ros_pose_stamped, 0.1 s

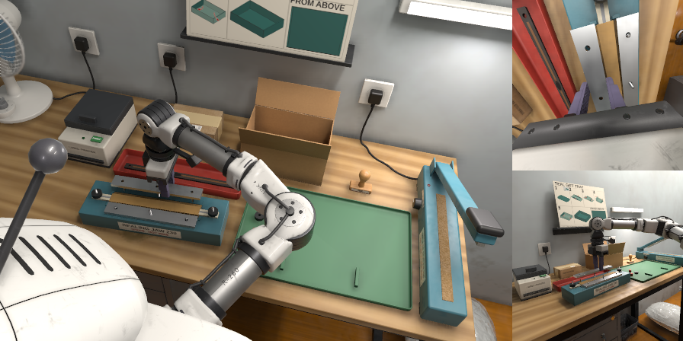R 692 136 101, 0 0 -100, -100 -10 0, 31. Base. Camera 58 -219 945, 66 14 -74, 26 -97 5
pose: {position: {x: 0.6921, y: 0.1356, z: 0.1011}, orientation: {x: 0.741, y: -0.671, z: -0.001, w: 0.001}}
gripper: {position: 0.0313}
base: {forward: 0.0000, left: 0.0000, turn_left: 0.000}

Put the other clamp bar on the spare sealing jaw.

pose: {position: {x: 0.6919, y: 0.1346, z: 0.0991}, orientation: {x: 0.741, y: -0.671, z: -0.002, w: 0.000}}
gripper: {position: 0.0214}
base: {forward: -0.0002, left: -0.0001, turn_left: 0.000}
